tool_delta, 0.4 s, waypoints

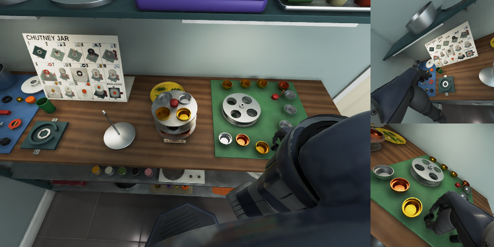R 375 614 291, -14 99 -1, -10 0 99, 8, tips 15 30 124, 15 64 125, 6 43 74, -10 40 66, -21 39 60. L -511 262 208, 0 100 0, 38 0 -92, 96, tips 15 12 123, 21 -106 124, 4 -106 125, -13 -107 122, -28 -104 102. Base. Head -22 57. Camera 656, 0 84 54, 100 0 0

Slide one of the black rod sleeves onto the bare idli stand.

R500499501500500500492t500504499i500495499m500500500r500500501l500501500 L500500500500500500500 B500500500
